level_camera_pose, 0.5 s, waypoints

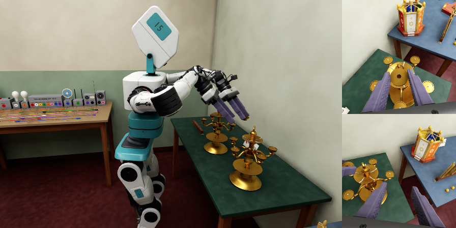R 280 316 832, 68 71 -21, -30 0 -96, 59. L 396 356 971, 53 71 -47, -65 -1 -76, 40. Base. Camera 741, 1 34 94, 100 -2 0
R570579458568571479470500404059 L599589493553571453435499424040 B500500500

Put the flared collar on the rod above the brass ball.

L607590486553571453435499424030
